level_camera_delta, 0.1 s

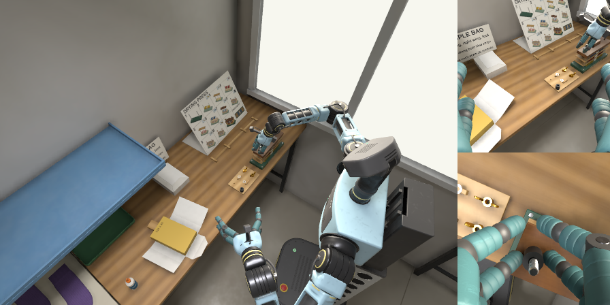R 133 1104 904, -33 94 8, 24 0 97, 9, tips 19 -15 130, 19 10 131, -19 16 131, -19 -18 131. L 22 828 382, -23 32 92, 97 1 24, 112, tips 19 66 131, 19 -66 131, -19 -66 131, -19 66 131. Base. Camera 1231, -1 78 62, 100 1 0

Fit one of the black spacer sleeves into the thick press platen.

R500500500500500500525t500490501i500515501m500507500r500495501 L500500500 B500500500
